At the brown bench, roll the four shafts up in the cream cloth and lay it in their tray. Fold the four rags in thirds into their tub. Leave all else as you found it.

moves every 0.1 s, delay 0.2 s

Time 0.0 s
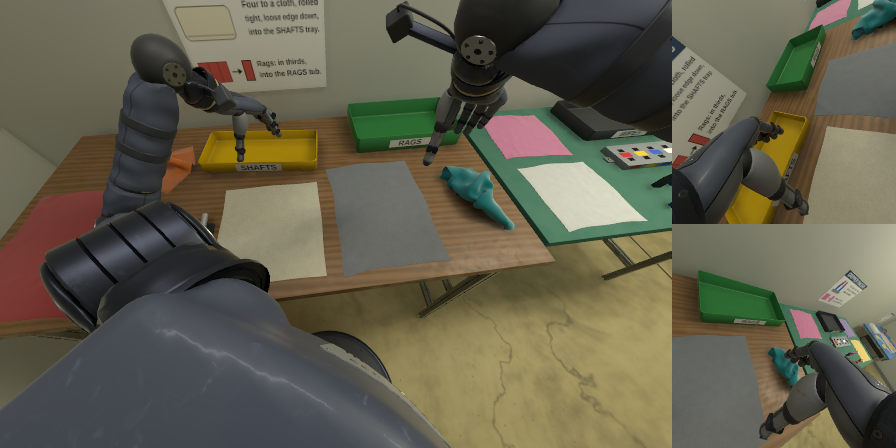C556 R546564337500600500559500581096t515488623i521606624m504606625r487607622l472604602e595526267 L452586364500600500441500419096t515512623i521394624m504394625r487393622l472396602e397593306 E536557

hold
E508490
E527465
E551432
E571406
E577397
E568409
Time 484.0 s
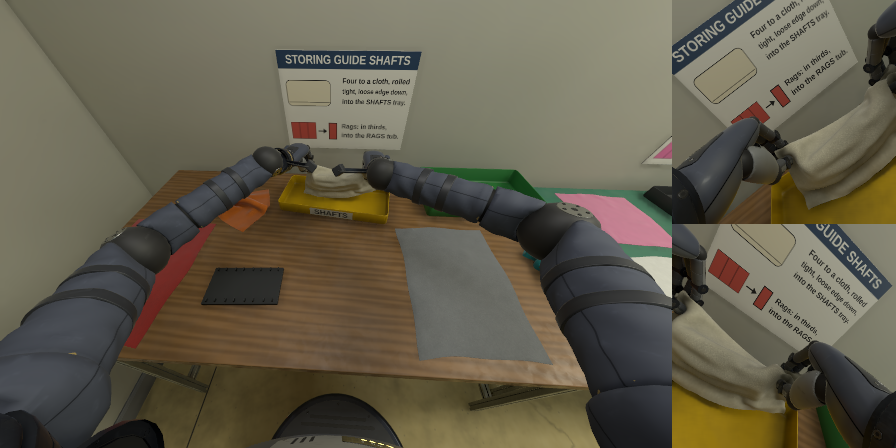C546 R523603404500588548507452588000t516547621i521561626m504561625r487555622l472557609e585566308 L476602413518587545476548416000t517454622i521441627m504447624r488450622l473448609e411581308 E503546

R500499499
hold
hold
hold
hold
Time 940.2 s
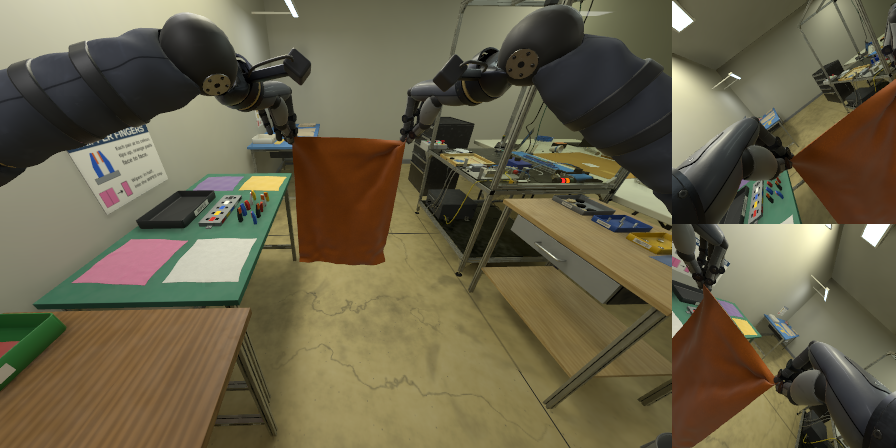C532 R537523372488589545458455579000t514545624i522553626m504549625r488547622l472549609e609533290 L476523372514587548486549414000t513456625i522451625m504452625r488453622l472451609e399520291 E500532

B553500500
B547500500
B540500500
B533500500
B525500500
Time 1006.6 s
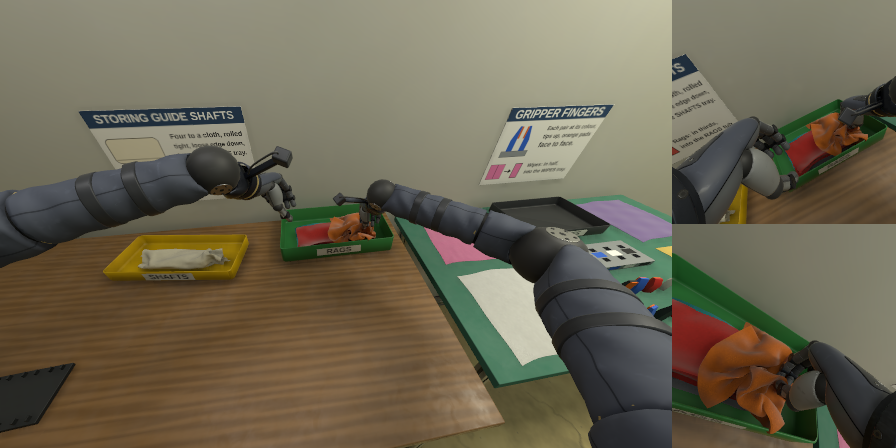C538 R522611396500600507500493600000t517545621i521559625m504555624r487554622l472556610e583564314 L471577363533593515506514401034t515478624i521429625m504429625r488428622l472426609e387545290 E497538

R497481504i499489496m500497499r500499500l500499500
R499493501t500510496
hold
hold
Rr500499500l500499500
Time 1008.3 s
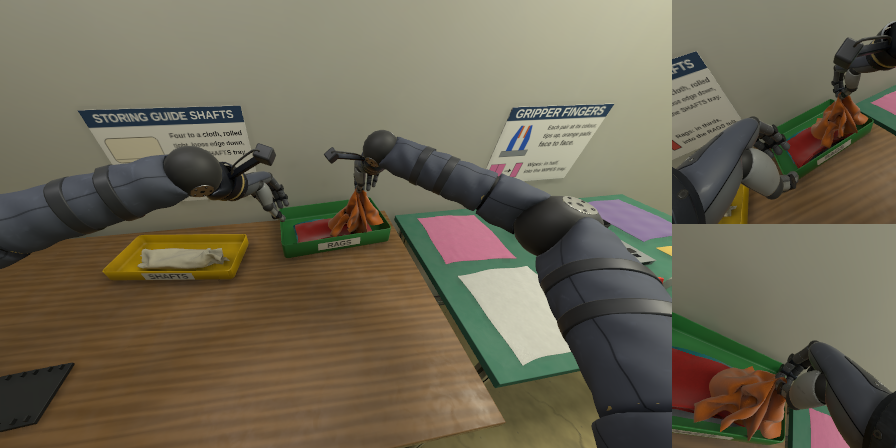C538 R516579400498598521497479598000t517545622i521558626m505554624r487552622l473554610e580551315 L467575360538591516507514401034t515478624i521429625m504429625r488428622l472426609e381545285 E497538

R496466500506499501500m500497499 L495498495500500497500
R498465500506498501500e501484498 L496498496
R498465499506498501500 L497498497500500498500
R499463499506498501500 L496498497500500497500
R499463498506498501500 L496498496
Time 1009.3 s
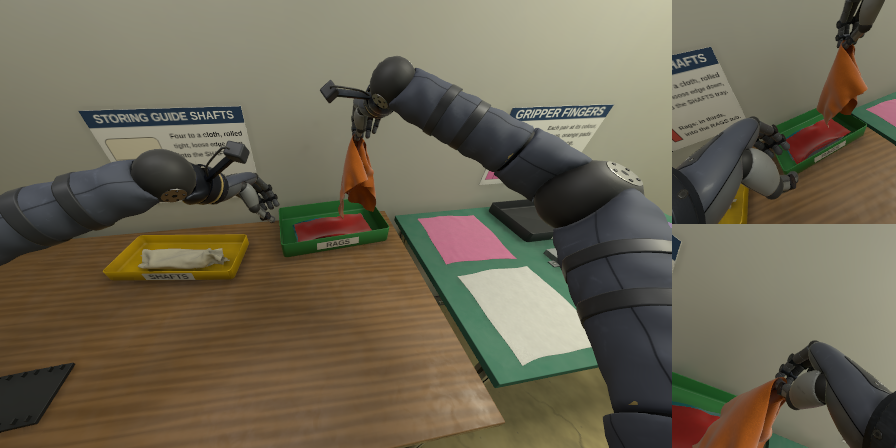C538 R513541400493590542492457590000t517545622i521558626m504554624r487552622l473554610e580536313 L462573356546587516508514401034t515478624i521429625m504429625r488428622l472426609e376547278 E497538

R499465495506498501500 L496499496500499497500
R500466493506498501500 L496499495501499497500
R501468491505498501500 L495498494501499497500
R502468488505498501500e505487493 L495498494500499497500
R503470486505498501500e506487493 L496498493500498497500
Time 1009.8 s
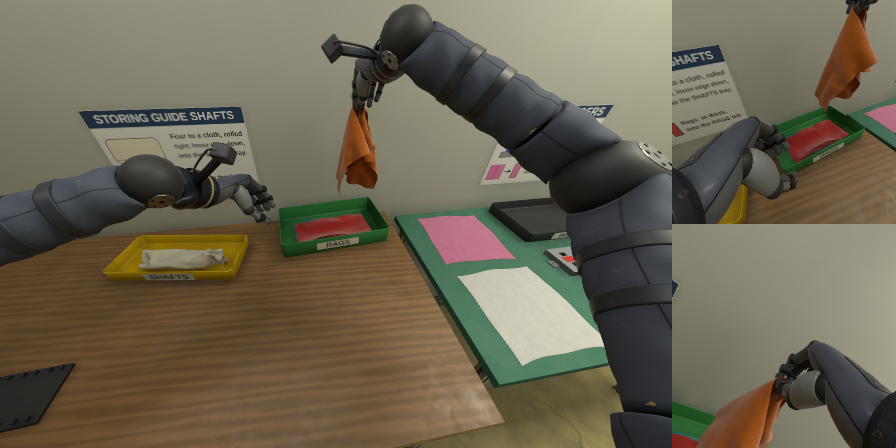C538 R513522398490585551489448585000t517545622i521558626m504554624r487552622l473554610e580530311 L460572354550585518511514402034t515478624i521429625m504429625r488428622l472426609e373548274 E497538

R503473485505498501500e508490493 L496498493500498497500
R503476484504498502500 L496498493500498497500
R503480482503499501500l500499500 L496499493500499497500
R505484480 L496498494501500498500
R504488478501500500500 L497498493501501498500
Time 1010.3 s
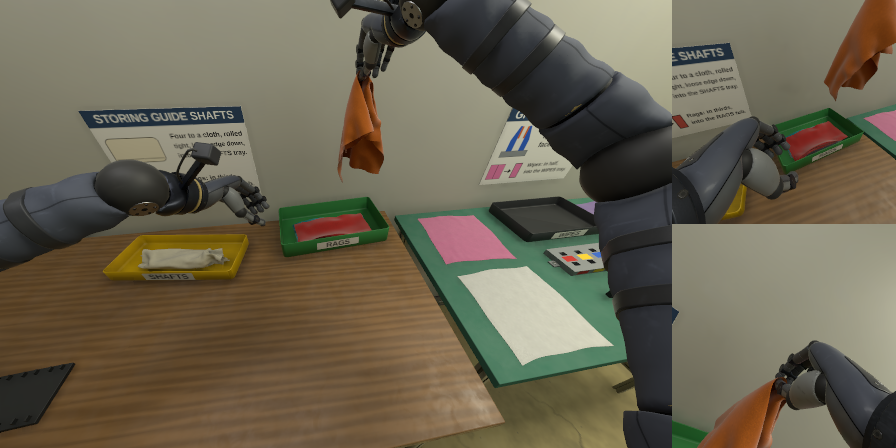C538 R514508390486581558488441580000t517545622i521558626m504554624r487552622l473554610e584525307 L458571350554582519515514402034t515478624i521429625m504429625r488428622l472426609e370549270 E497538

R505492478501500501500 L497499493500500498500
R505493478 L498499494500500498500
R505494477501500500500 L498499494500500498500
R505494477 L498499494500501497500
R504494478501500500500 L498498494
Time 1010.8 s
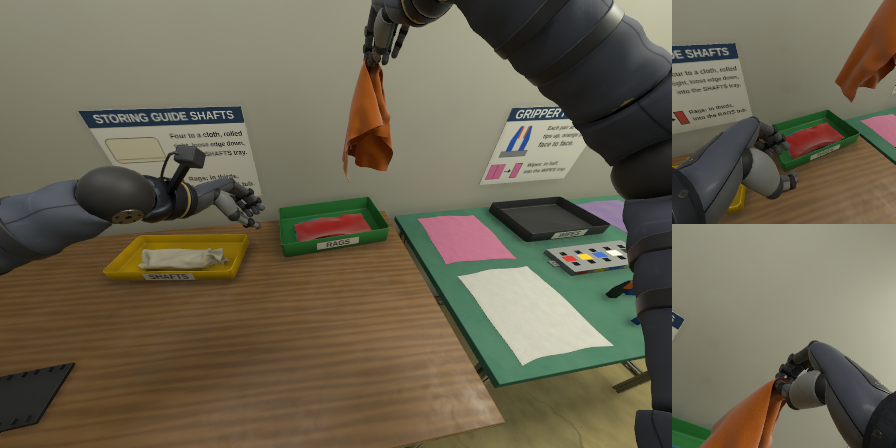C538 R517503378486579559489439578000t517545622i521558626m504554624r487552622l473553610e590524304 L456570347557580520515514402034t515478624i521429625m504429625r488428622l472426609e368550266 E497538

R503496485e508496494 L498499496500500499500
hold
hold
hold
hold
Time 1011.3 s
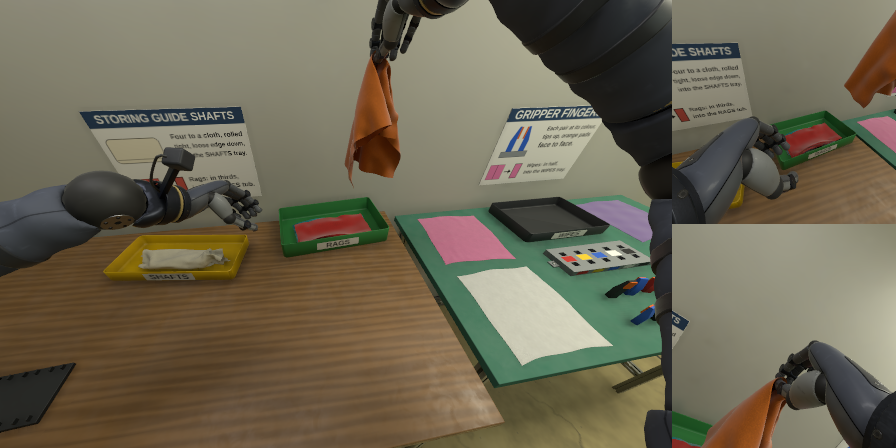C538 R518502372486579560489438578000t517545622i521558626m504554624r487552622l473553610e593523302 L456570346559578520515514402034t515478624i521429625m504429625r488428622l472426609e367551264 E497538

hold
L501499499
R500499499 L501499499
L501499499
R500499500
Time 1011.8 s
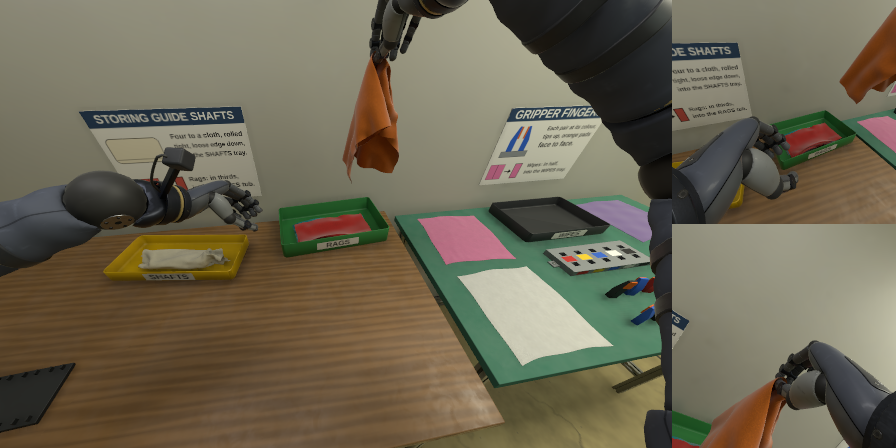C538 R518502372486579560489438578000t517545622i521558626m504554624r487552622l473553610e593523302 L456570345559578520514514402034t515478624i521429625m504429625r488428622l472426609e367551264 E497538

hold
hold
hold
E500491
E500474
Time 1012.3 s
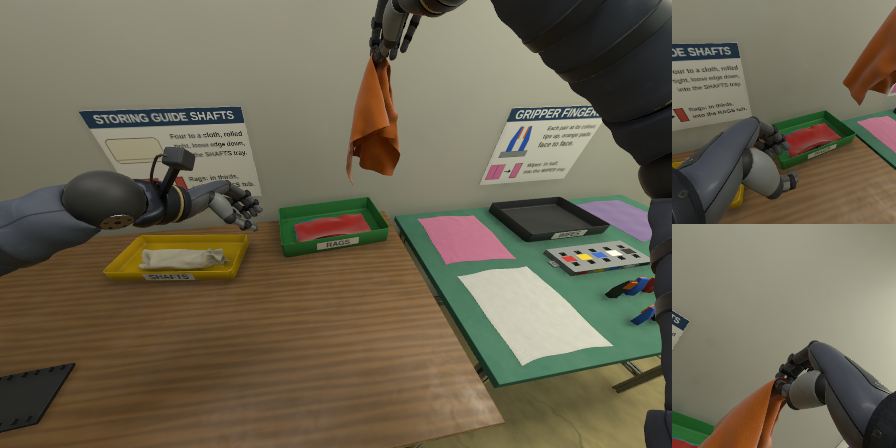C538 R518502372486579560489438578000t517545622i521558626m504554624r487552622l473553610e593522302 L456569345559578520514514402034t515478624i521429625m504429625r488428622l472426609e367551264 E497538

E500459
E500460
hold
hold
hold
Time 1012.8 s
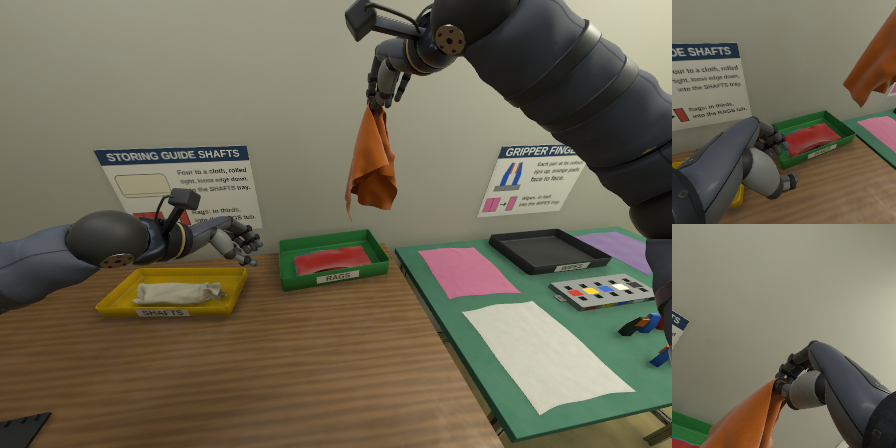C529 R518505371486579560489438578000t517545622i521558626m504554624r487552622l473553610e593526300 L456573344559578519514514402034t515478624i521429625m504429625r488428622l472426609e367554263 E497529

hold
hold
hold
hold
hold
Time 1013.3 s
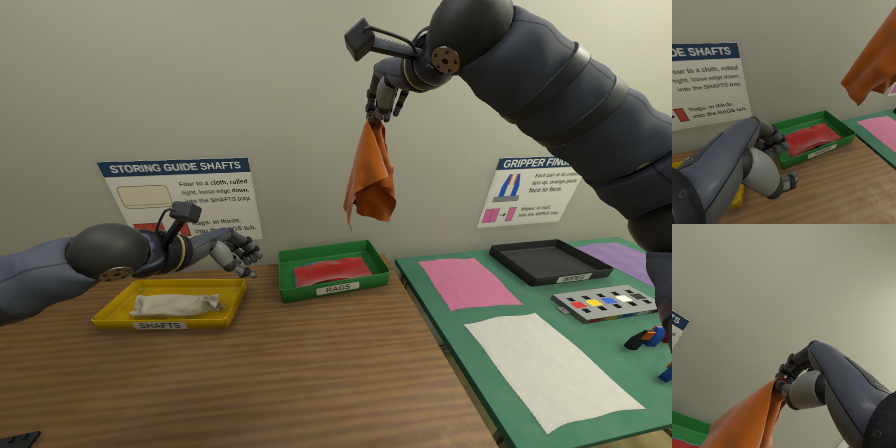C528 R518506371486579560489438578000t517545622i521558626m504554624r487552622l473553610e593526300 L456573344559578519514514402034t515478624i521429625m504429625r488428622l472426609e367555263 E497528

hold
hold
hold
hold
hold
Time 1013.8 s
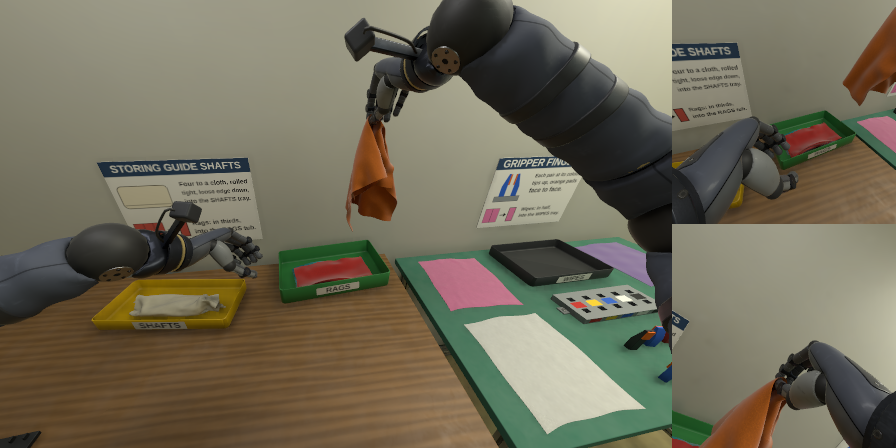C528 R518506371486579560489438578000t517545622i521558626m504554624r487552622l473553610e593526300 L456573344559578519514514402034t515478624i521429625m504429625r488428622l472426609e367555263 E497528

hold
hold
hold
hold
hold
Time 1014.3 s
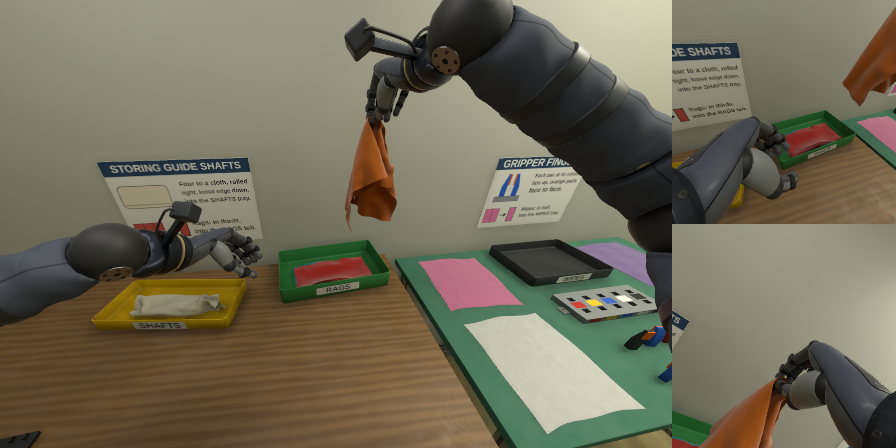C528 R518506371486579560489438578000t517545622i521558626m504554624r487552622l473553610e593526300 L456573344559578519514514402034t515478624i521429625m504429625r488428622l472426609e367555263 E497528

hold
hold
hold
hold
hold
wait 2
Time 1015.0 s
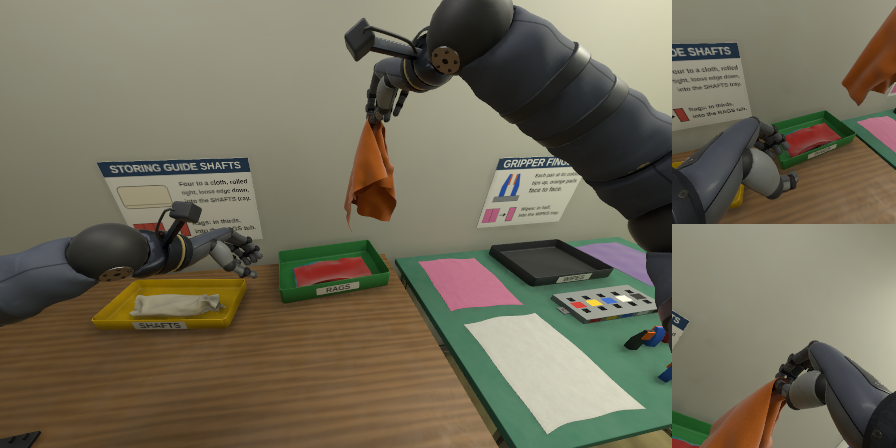C528 R518506371486579560489438578000t517545622i521558626m504554624r487552622l473553610e593526300 L456573344559578519514514402034t515478624i521429625m504429625r488428622l472426609e367555263 E497528

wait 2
B499500502
B493500512
B484500527
L498498497 B475499543
R497497494 L497498495501500499500 B468498557
R496497495 L497498496 B462498566
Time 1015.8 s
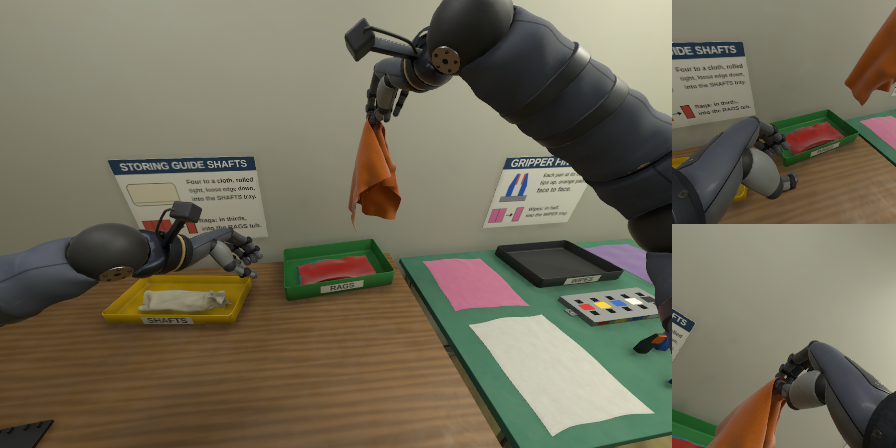C528 R518506371486579560489439578000t517545622i521558626m504554624r487552622l473553610e591526299 L456574344559579519514513402034t515478624i521429625m504429625r488428622l472426609e366554257 E497528

B459497569
B458497571
B459497569
B463498561
B469498551
